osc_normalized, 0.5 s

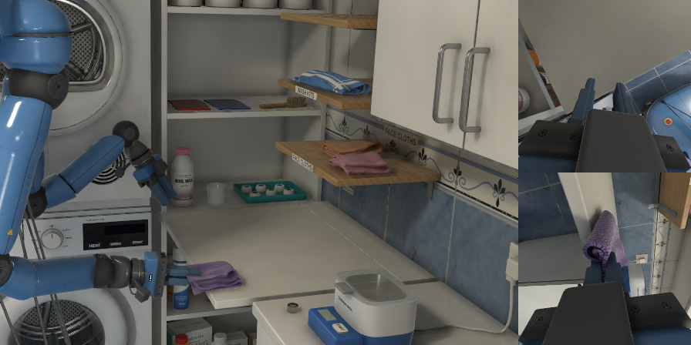R 420 -143 10, 99 -8 -14, 14 -2 99, 10. L 456 267 84, 52 -9 -85, -62 -72 -31, 29. Base. Camera -9 -1657 677, 35 90 -25, 94 -35 3

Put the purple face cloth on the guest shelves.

[0.004, 0.000, 0.060, -0.003, -0.020, 0.000, 0.88, 0.000, 0.000, 0.000, 0.000, 0.000, 0.000, 0.38, 0.000, 0.000, 0.000]
